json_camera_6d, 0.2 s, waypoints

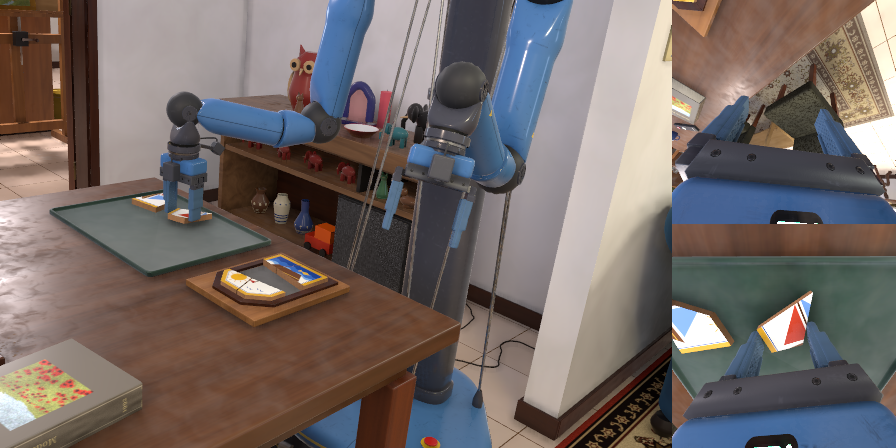R -337 -29 1524, -10 94 34, 83 26 -49, 62. L 128 10 1049, -27 96 4, 96 27 -3, 94. Base. Camera 558, 10 -93 -34
{"right": {"position": [-0.337, -0.029, 1.524], "rotation": [0.548, -0.235, 0.803, 0.831, 0.264, -0.490], "gripper": 0.062}, "left": {"position": [0.128, 0.010, 1.049], "rotation": [0.036, -0.035, 0.999, 0.963, 0.267, -0.026], "gripper": 0.094}, "base": [0.000, 0.000, 0.000]}

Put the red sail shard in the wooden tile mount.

{"right": {"position": [-0.334, -0.047, 1.516], "rotation": [0.548, -0.234, 0.803, 0.831, 0.264, -0.490], "gripper": 0.052}, "left": {"position": [0.128, 0.010, 1.049], "rotation": [0.036, -0.035, 0.999, 0.963, 0.267, -0.026], "gripper": 0.094}, "base": [0.000, 0.001, 0.001]}
